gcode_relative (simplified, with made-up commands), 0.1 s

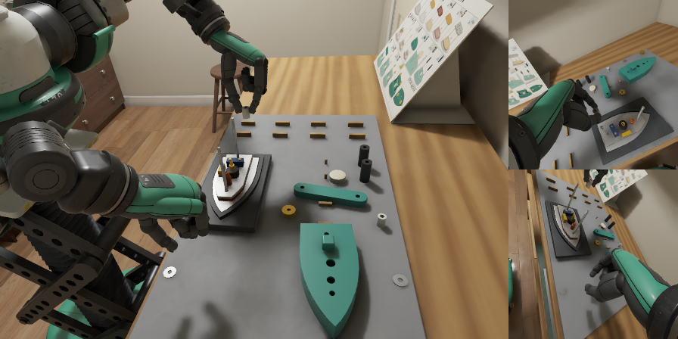R 427 -201 92, -1 0 -100, 67 74 0, 7, tips 15 31 124, 15 63 125, 7 43 74, -10 40 66, -22 40 59. L 475 59 165, -1 -33 -94, -100 4 -1, 2, tips 15 -34 124, 16 -59 126, 6 -44 69, -10 -41 61, -21 -40 56. Base. Camera 615 -492 442, -19 78 -60, 98 18 -9

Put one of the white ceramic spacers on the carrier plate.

T2 G91 G1 X-8.6 Y1.1 Z2.1 A0.0 B0.3 C0.6 S0.0
